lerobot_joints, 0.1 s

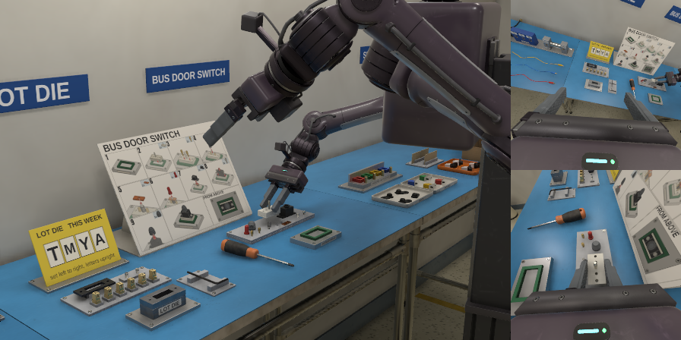R joints 31 50 -49 75 -54 16 -160, 513 -192 962, 19 73 -65, 97 -26 0, 31. L joints 113 147 -67 132 -83 34 -99, 256 462 1328, 73 -23 -64, -16 -97 16, 110. Torso joints 919. Base. Camera -199 1287 1510, 44 -86 -26, -89 -46 0
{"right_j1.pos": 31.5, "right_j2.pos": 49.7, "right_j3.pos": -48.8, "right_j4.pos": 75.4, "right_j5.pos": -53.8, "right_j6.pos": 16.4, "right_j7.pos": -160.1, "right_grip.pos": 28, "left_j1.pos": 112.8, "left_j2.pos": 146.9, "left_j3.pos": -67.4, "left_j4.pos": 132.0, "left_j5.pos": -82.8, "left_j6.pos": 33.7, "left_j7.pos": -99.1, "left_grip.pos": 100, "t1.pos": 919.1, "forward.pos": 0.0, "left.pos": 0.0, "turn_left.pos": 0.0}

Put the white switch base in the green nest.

{"right_j1.pos": 24.3, "right_j2.pos": 55.8, "right_j3.pos": -45.8, "right_j4.pos": 87.4, "right_j5.pos": -50.2, "right_j6.pos": 15.0, "right_j7.pos": -156.0, "right_grip.pos": 0, "left_j1.pos": 112.8, "left_j2.pos": 146.9, "left_j3.pos": -67.4, "left_j4.pos": 132.0, "left_j5.pos": -82.8, "left_j6.pos": 33.7, "left_j7.pos": -99.1, "left_grip.pos": 100, "t1.pos": 919.0, "forward.pos": -0.1, "left.pos": -0.1, "turn_left.pos": 0.0}
